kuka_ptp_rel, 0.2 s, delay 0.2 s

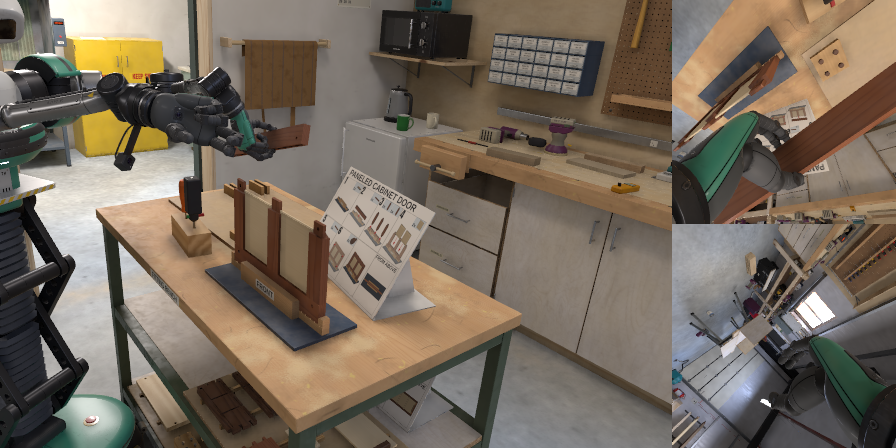R joints 95 13 -73 34 23 -32 -50, 829 -238 511, 75 -67 3, 65 72 -23, 46, tips 15 16 124, 24 77 125, 6 77 125, -10 40 66, -21 39 60. L joints 91 48 -79 84 53 -94 -82, 596 373 357, 50 81 -31, -2 37 93, 42, tips 19 -8 126, 24 -66 126, 4 -65 124, -10 -40 66, -21 -39 59. Torso joints 379. Base. Camera 1290 -894 700, -34 87 -37, 92 38 6

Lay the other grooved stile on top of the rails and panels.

R: PTP_REL {A1 -0.46, A2 -1.15, A3 2.64, A4 0.33, A5 1.03, A6 -2.61, A7 4.95}
R: GRIP(46.1)
L: PTP_REL {A1 -0.20, A2 -1.02, A3 -1.90, A4 2.84, A5 -2.66, A6 0.59, A7 -3.28}
L: GRIP(27.7)
